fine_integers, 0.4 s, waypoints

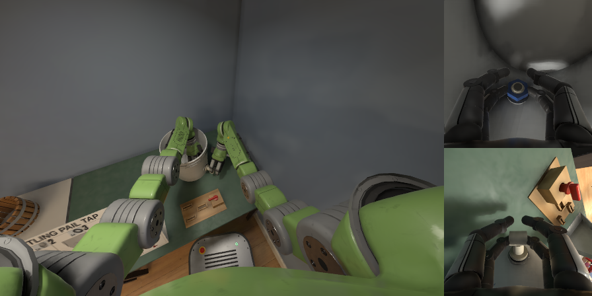R 483 -35 70, -38 29 -88, -74 47 48, 12, tips 18 -14 147, 18 14 146, -18 11 146, -18 -12 146. L 534 51 66, -43 -18 -89, 82 -50 -29, 27, tips 18 21 147, 18 -21 146, -18 -23 147, -18 23 147. Base. Camera 107 -11 817, 57 -9 -82, -15 -99 0
48309,-3464,7037,13628,-25120,-6636,1192,1830,-1381,14669,1842,1411,14633,-1842,1058,14560,-1842,-1155,14592,53401,5059,6619,-25593,-15346,7220,2652,1842,2127,14682,1842,-2125,14638,-1842,-2329,14665,-1842,2327,14667,0,0,0

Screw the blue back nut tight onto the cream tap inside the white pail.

48252,-3436,7032,13649,-25139,-6574,1216,1831,-1384,14736,1842,1408,14707,-1842,2376,14976,-1842,-2026,14883,53370,4987,6591,-25591,-15352,7229,2689,1842,2142,14686,1842,-2106,14659,-1842,1375,12877,-1842,-1351,12882,-2,-6,-3
